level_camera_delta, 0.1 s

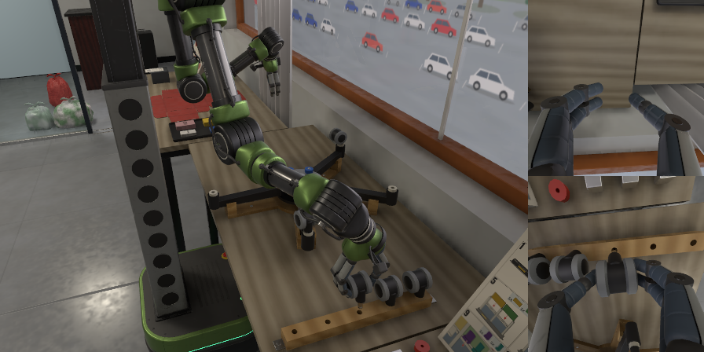R 186 636 617, 0 100 1, -95 0 -30, 42, tips 0 -29 144, 12 29 146, -12 29 146. L 23 518 1609, 9 99 8, -21 -6 98, 36, tips 0 27 145, 12 -26 146, -12 -27 147. Base. Camera 740, -2 50 86, 100 3 0

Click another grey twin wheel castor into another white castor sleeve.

R500491499500500500485t500536484i500470489m500470489 L500500500500500500501t500500500i500500500m500499500 B500500500
